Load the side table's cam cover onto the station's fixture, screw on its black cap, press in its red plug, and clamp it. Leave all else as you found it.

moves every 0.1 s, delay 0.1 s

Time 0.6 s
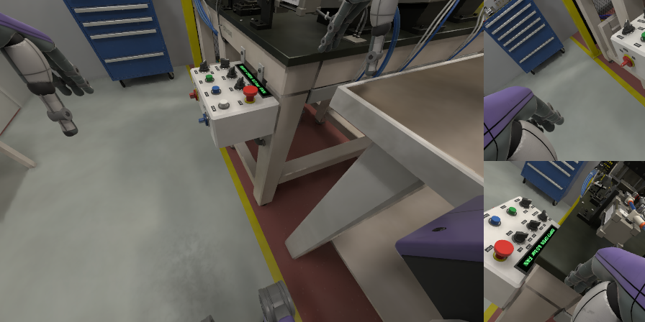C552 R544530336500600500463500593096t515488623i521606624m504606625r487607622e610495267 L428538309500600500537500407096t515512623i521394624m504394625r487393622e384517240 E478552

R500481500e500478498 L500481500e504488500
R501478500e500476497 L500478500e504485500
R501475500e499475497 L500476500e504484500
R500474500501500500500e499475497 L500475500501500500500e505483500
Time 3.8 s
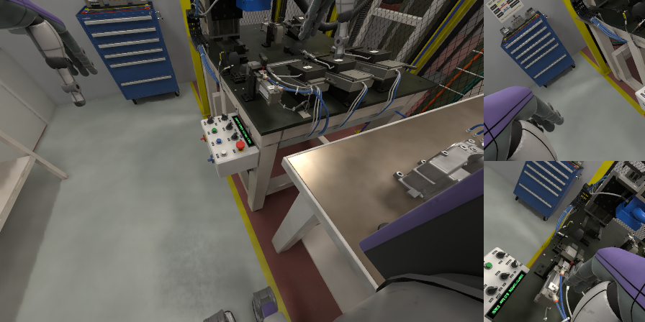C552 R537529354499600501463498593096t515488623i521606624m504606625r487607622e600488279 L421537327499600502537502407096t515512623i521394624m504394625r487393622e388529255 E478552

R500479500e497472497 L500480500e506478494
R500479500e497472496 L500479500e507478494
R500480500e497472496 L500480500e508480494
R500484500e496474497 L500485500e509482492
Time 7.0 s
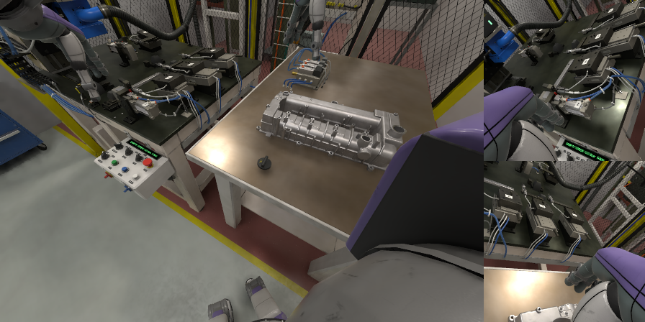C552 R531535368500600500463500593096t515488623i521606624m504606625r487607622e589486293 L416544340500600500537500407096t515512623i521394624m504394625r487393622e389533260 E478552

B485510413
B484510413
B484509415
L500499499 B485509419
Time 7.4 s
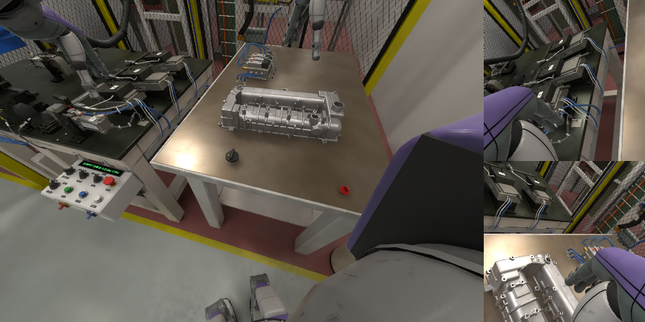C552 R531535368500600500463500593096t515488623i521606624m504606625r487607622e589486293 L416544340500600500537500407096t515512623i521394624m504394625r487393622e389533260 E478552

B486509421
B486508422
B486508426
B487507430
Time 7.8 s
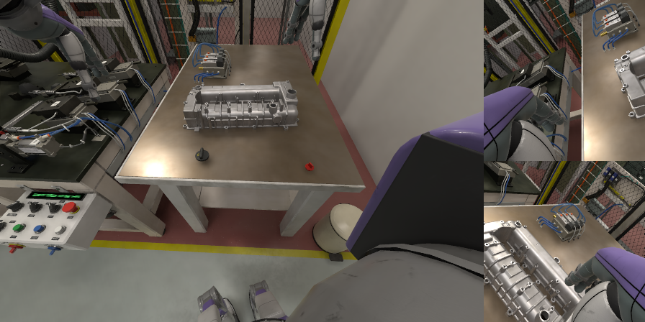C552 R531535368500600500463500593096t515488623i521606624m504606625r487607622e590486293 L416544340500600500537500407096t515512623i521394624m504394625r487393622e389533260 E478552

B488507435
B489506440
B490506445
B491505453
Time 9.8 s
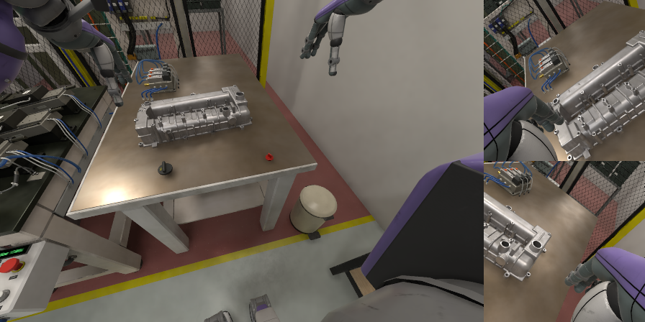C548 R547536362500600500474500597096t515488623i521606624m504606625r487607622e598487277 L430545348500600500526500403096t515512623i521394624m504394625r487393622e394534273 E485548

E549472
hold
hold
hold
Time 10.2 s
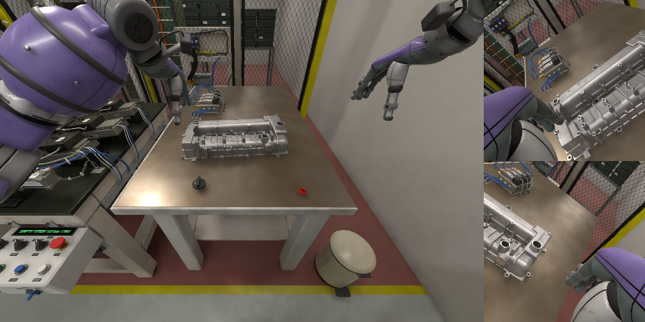C541 R573539347500600500494500600096t515488623i521606624m504606625r487607622e605489253 L455547357500600500505500400096t515512623i521394624m504394625r487393622e405537292 E497541

hold
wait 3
R503500499500501500500
R509499498500502500500
R518498496501505500500
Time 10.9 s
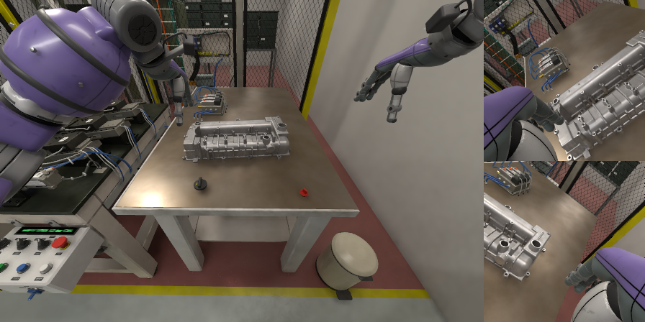C541 R575539346500600500496500600096t515488623i521606624m504606625r487607622e605489252 L456548358500600500505500400096t515512623i521394624m504394625r487393622e406537292 E497541

R527497493501507500500
R534499490501509501500
R540501488501511501500
R544504486501512502500
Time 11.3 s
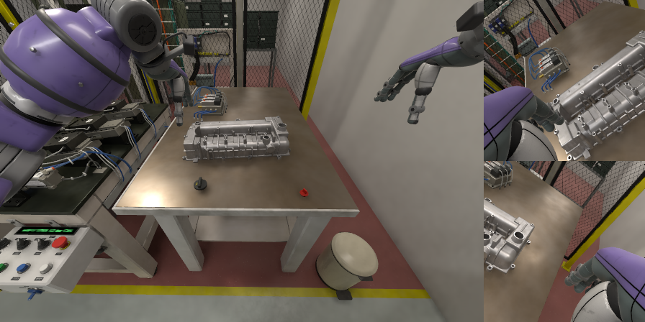C541 R587538343499600502507498600096t515488623i521606624m504606625r487607622e609493247 L456548358500600500505500400096t515512623i521394624m504394625r487393622e406537292 E497541

R543508485500513503500e517529482
R542514484499514504500e517535484
R538520485499513504500e515539489
R530524488498512505500e513543493
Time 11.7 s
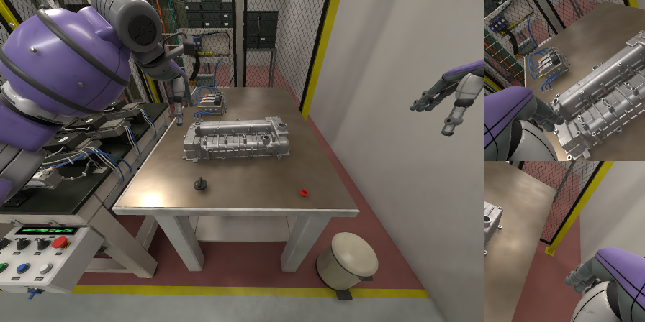C541 R605542336494600503526499597096t515488623i521606624m504606625r487607622e616505239 L456548358500600500505500400096t515512623i521394624m504394625r487393622e406537292 E497541

R521528492497511505500e510546499
R512530497497510505500e505545508
R502530504496507504500e502544514
R491528510496505504500e497543523
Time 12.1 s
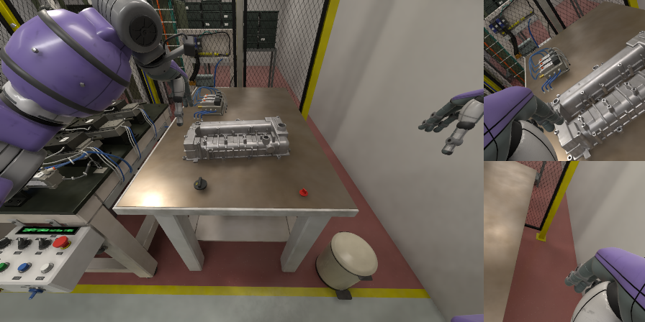C541 R612554335486599501540504591096t515488623i521606624m504606625r487607622e621525240 L456548358500600500505500400096t515512623i521394624m504394625r487393622e406537292 E497541

R481525516496504503500e494538529
R473510522e489531536
R466514524497500499500e485528542
R463500527499499498500e483517542
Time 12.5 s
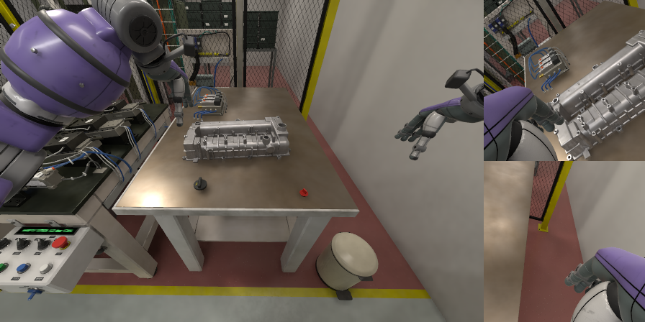C541 R603563341483599497544510589096t515488623i521606624m504606625r487607622e618541251 L456548358500600500505500400096t515512623i521394624m504394625r487393622e406537292 E497541

R461494526499498496500e481509542
R460491524500498495500e479505540
R461485521502498495500e479499536
R463483519502498494500e479496533
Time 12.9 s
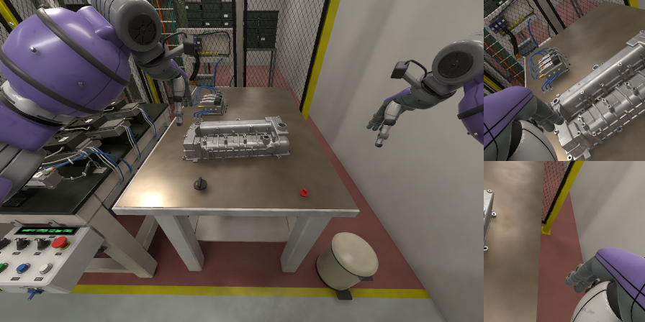C541 R587560352489599497542508590096t515488623i521606624m504606625r487607622e610546268 L456547358500600500505500400096t515512623i521394624m504394625r487393622e406537292 E497541

R468484515501498494500e481493529
R473484512502498495500e484492523
R478486508502498495500e487493517
R484489506502499496500e490494513
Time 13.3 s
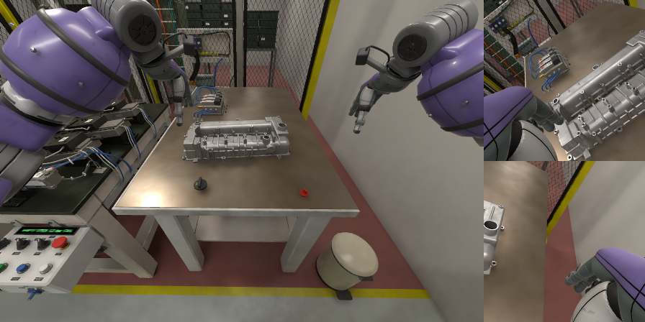C541 R575553358497600499540502592096t515488623i521606624m504606625r487607622e602543280 L456548358500600500505500400096t515512623i521394624m504394625r487393622e406537292 E497541

R490493503
R496498501
hold
hold
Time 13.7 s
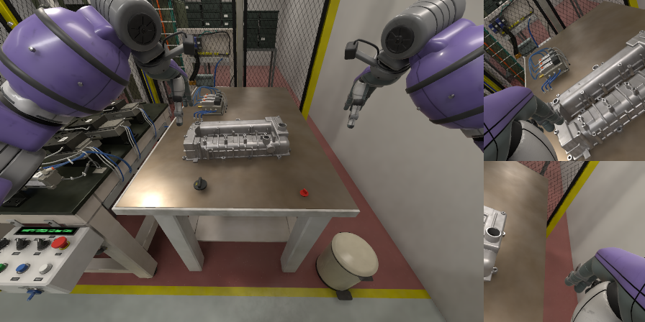C541 R571550359500600500540500592096t515488623i521606624m504606625r487607622e599541284 L456547357500600500505500400096t515512623i521394624m504394625r487393622e406537292 E497541

hold
R500504501e498505502 L500504501e502506501
R500514502498500499500e494521508 L500515502498500500500e506524508
R500524503e491538515 L500525502e510542515
R500526502e491547517 L500527502e511549518
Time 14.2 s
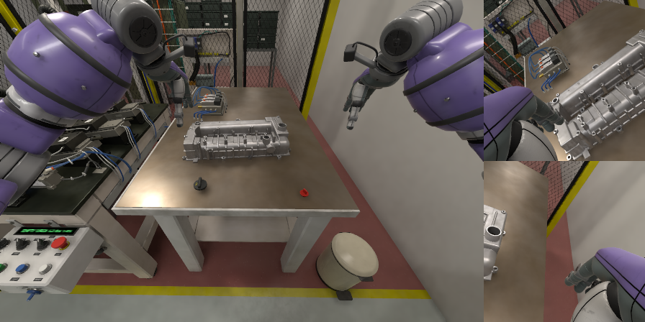C541 R571552358500600499540501592096t515488623i521606624m504606625r487607622e598544285 L456549357500600499505499400096t515512623i521394624m504394625r487393622e407540293 E497541

R500515499e491541516 L500515499e512542517
R500502497502500500500e491528513 L501501497502500500500e513527513
R500495497e493513507 L501495497502500500500e511513507
R500495499501500500500 L500495499e506503502
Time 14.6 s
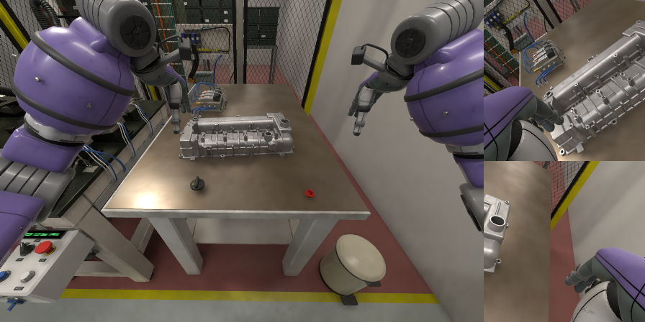C541 R571551351500600499540501592096t515488623i521606624m504606625r487607622e595552283 L456548349501600499505499400096t515512623i521394624m504394625r487393622e412549291 E497541

hold
hold
hold
B501501499
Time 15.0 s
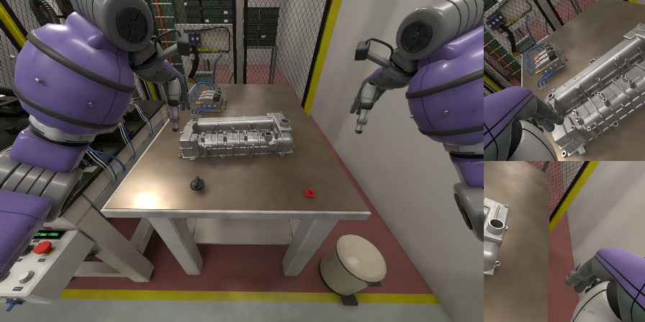C541 R571549351500600500540500592096t515488623i521606624m504606625r487607622e594552284 L456546349501600500505500400096t515512623i521394624m504394625r487393622e413550292 E497541

B506505496
B515511490
B524517484
B532523478
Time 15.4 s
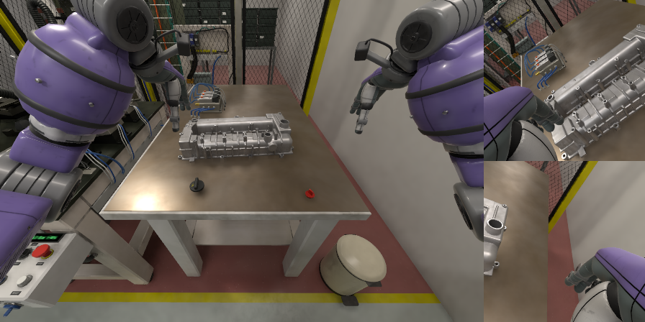C541 R571549351500600500540500592096t515488623i521606624m504606625r487607622e593552285 L456546349500600500505500400096t515512623i521394624m504394625r487393622e413550293 E497541

B538528473
L499501501 B542531470
B546533467
B548534466
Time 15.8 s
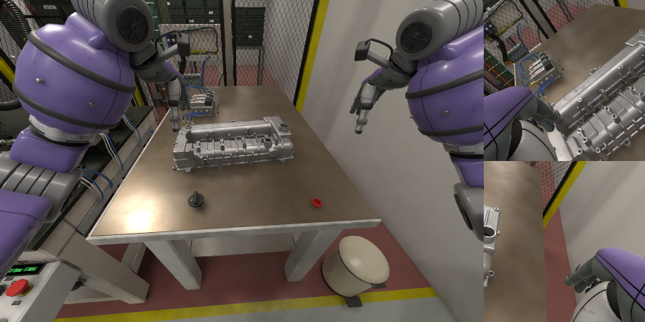C541 R571549351500600500540500592096t515488623i521606624m504606625r487607622e594552284 L456546349501600500505500400096t515512623i521394624m504394625r487393622e413550292 E497541

B548534466
B546533468
B542531470
B537527474
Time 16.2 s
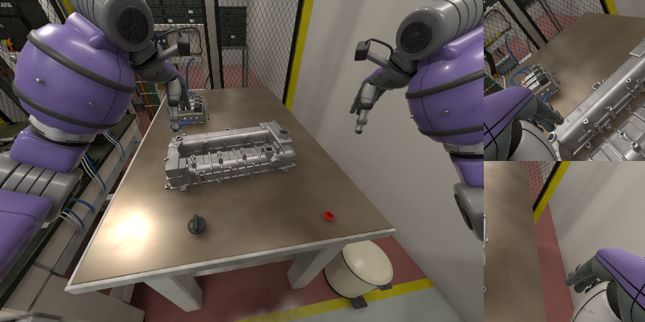C541 R572550350500600500540500592096t515488623i521606624m504606625r487607622e594552284 L456547349501600500505500400096t515512623i521394624m504394625r487393622e414550292 E497541

B529522479
B522516484
B514510490
hold
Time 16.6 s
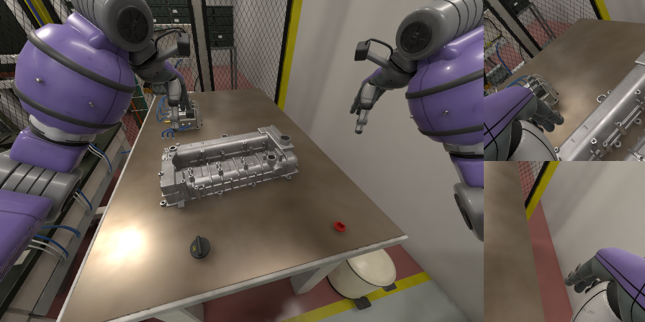C541 R572550350500600500540500592096t515488623i521606624m504606625r487607622e595552283 L456547349501600500505500400096t515512623i521394624m504394625r487393622e414549291 E497541

hold
hold
hold
hold
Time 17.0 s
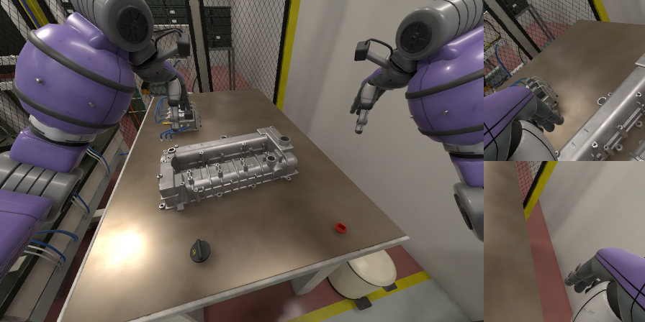C541 R571549351500600500540500592096t515488623i521606624m504606625r487607622e594552284 L456546349501600500505500400096t515512623i521394624m504394625r487393622e413550292 E497541

R498501502 L499501501500501500500m500501500r500501500
R496504506501503501500t500505501i500495501m500495500r500495500e500498501 L496505501500504499500t500494501i500506501m500506500r500506500e491500495
R492508511502506502500e499496502 L493509502499509499500t500489501i500511501m500512500r500512500e482499490
R487512516503508503500t500504501i500495501m500495500r500495500e498495504 L489515503499513498500t500489501i500512501m500512500r500512500e476500487
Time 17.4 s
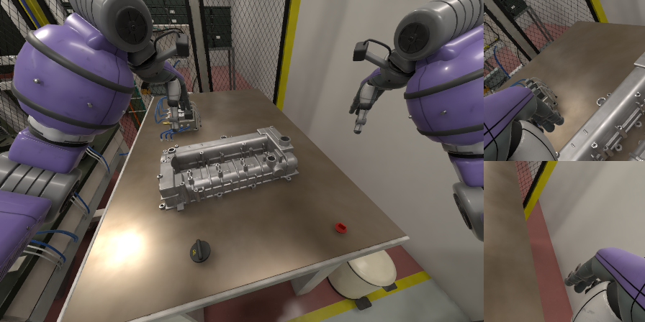C541 R571550352500600501541500591096t515489623i521604625m504605625r488605622e594552284 L456547349501600500502500400096t515511624i521396625m504396625r488395622e412550291 E497541

R483515520504510503500t500504500i500496500m500495500r500496500e493498507 L487517504499515498500t500488500i500512500m500512500r500512500e476502485
R483516522504511503500t500511502i500494501m500498500 L486519505498517497500t500494500i500502500m500502500r500506500e480506485
R482516523504511504500t500502500i500499500m500498500 L486518505498518497500t500487500i500506500m500503500r500505500
R482518524504511504500m500499500r500499500 L485521505498518497500t500498500i500501500m500502500r500502500
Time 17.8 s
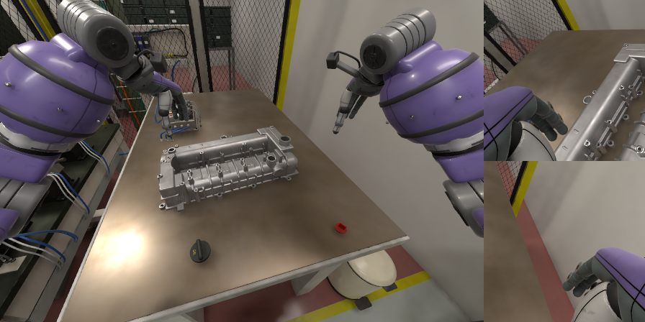C541 R565556360496600506554497584086t515497625i521597626m504599625r488599622e591551287 L451554351503600497481498402071t515496624i521411626m504410625r488410622e403550286 E497541

R482517523505512504500 L485520505498518497500t500497500i500504500m500505500r500504500
R481517523505512503500 L485520504499518497500i500503500m500505500
R481518523504512503500 L485520504499518497500t500484499i500507500
R481518524504511504500 L485520505499518497500t500499500i500501500
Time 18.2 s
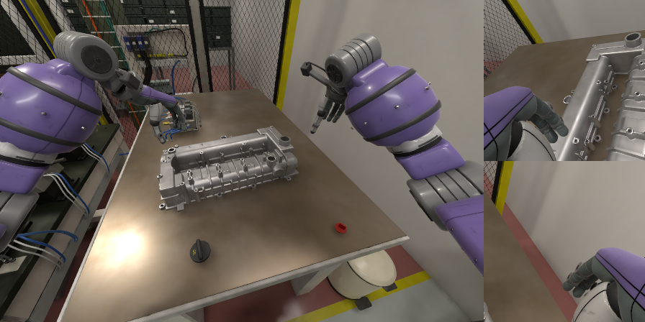C541 R557563370492599512567496574087t515496624i521598626m504598625r488598622e582555292 L445562353506600493455497411063t515491624i521414626m504413625r488414622e399554281 E497541

R482517524505511504500 L485520505498518498500t500503500
R482517523505512504500 L486520505498518498500i500498500
R481517523505512503500 L486519505499518498500
R481517523505512503500 L486519505499518497500
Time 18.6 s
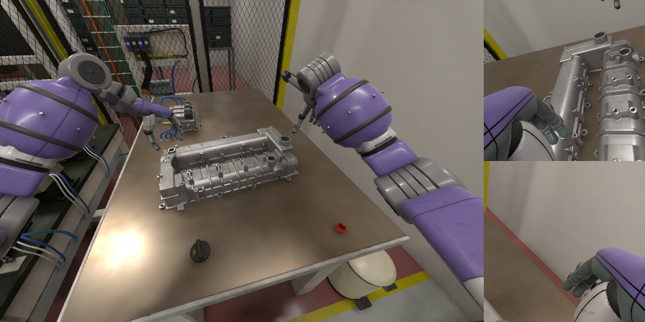C541 R549570380489597520579497561087t515496624i521598626m504598625r488598622e570557297 L439571354507599489433497425060t515490624i521415626m504415625r488415622e399556281 E497541

R481517523504512504500 L486520505498518498500
R482517524504512504500 L485520505498519498500
R482516523505511503500 L486520505499518498500
R483515521505510503500 L487518504499516498500
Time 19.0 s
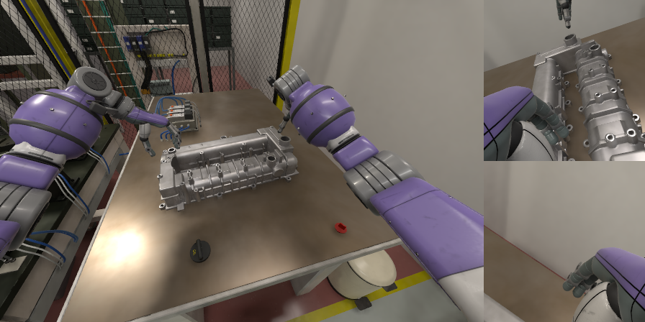C541 R541577390488595527589498546087t515496624i521598626m504598625r488598622e557556301 L433579356508598484416498446060t515491624i521415626m504415625r488415622e403555284 E497541

R486512517504508503500 L490515503499514499500
R490509513503507502500 L492511502499511499500
R493507510502505501500 L494508502500508500500
R496504505501503501500 L497504501500504500500
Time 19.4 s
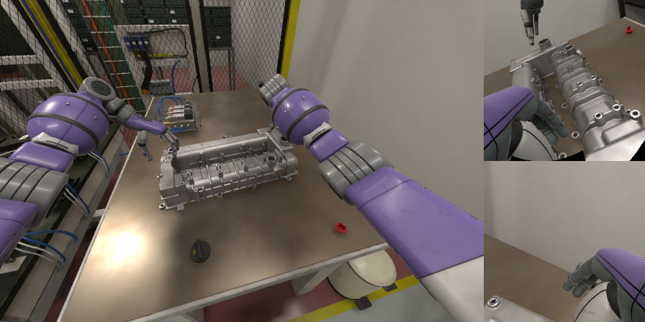C541 R535583398488593534594500535087t515496624i521598626m504598625r488598622e545552304 L428585358508598481407500464060t515491624i521415626m504415625r488415622e410549290 E497541

R498501502
hold
L500500500
R500502500 L499502500
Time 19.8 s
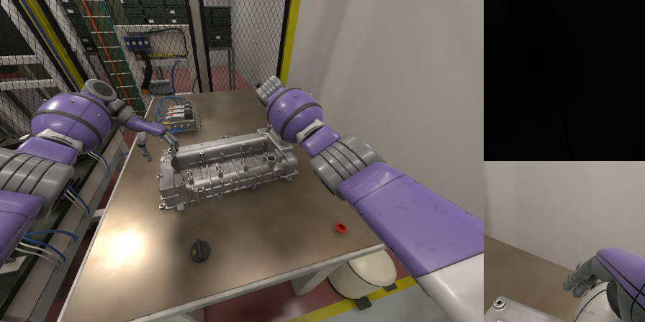C541 R534584400488593535595500532087t515496624i521598626m504598625r488598622e542550304 L428586358507598481405501468060t515491624i521415626m504415625r488415622e411548291 E497541

R501511500 L500511500
R501522499 L500522500
R501532499 L501532500500500501500
R501535500 L501535501
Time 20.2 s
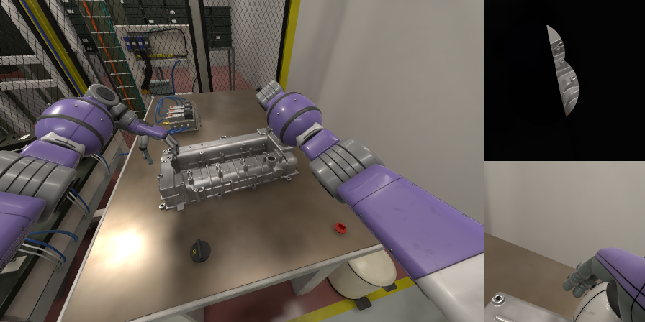C541 R534588399488593535595500532087t515496624i521598626m504598625r488598622e542552304 L427591358507598481405500468060t515491624i521415626m504415625r488415622e412550291 E497541

R501534500 L501534500
R501527500501500499500 L500528500
R501521499 L500522500
R501515499 L500514500
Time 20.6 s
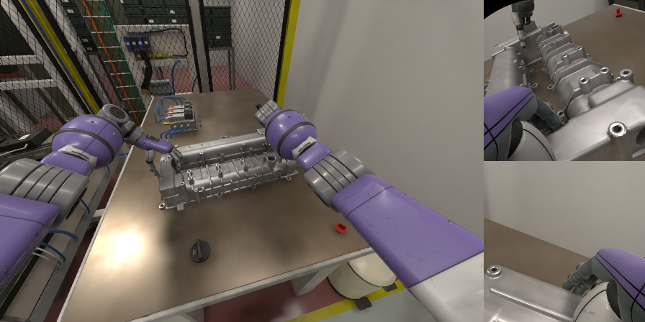C541 R534602399488593535595500532087t515496624i521598626m504598625r488598622e540557302 L428605358506598481405500468060t515491624i521415626m504415625r488415622e415553292 E497541

R500508500 L500507500
L500503500
R500505500
Rt500503500i500498500m500497500r500497500 Lt500497500i500502500m500503500r500503500
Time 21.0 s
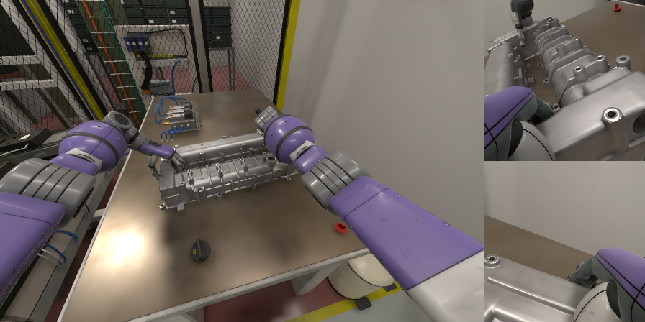C541 R535605399489593535595499532087t515496624i521598626m504598625r488598622e539558302 L428609358506598481405500468060t515491624i521415626m504415625r488415622e417554293 E497541

Rt500505500i500496500m500495500r500495500 Lt500495500i500504500m500505500r500505500
Rt500505500i500496500m500495500r500495500 Lt500495500i500504500m500505500r500505500
Rt500505500i500496500m500495500r500495500 Lt500496500i500505500m500505500r500505500
Rt500505500i500496500m500495500r500495500 Lt500496500i500505500m500505500r500505500
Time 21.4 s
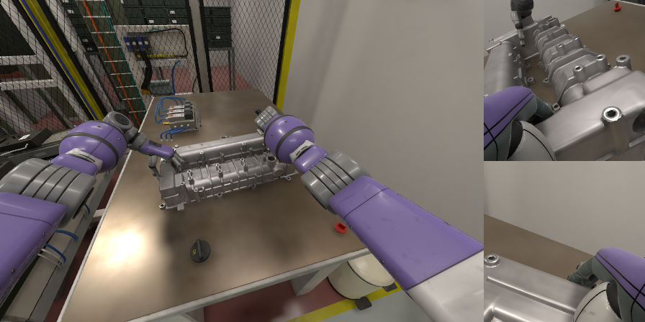C541 R535605399489593535595499532078t515500624i521594626m504593625r488594622e539558302 L428609358506598481405500468053t515487624i521419626m504419625r488419622e417554292 E497541

Rt500505500i500496500m500495500r500495500 Lt500496500i500505500m500505500r500505500
Rt500505500i500496500m500495500r500495500 Lt500496500i500506500m500505500r500505500
Rt500504500i500496500m500495500r500495500 Lt500496500i500506500m500505500r500505500
Rt500504500i500496500m500495500r500495500 Lt500496500i500506500m500505500r500502500
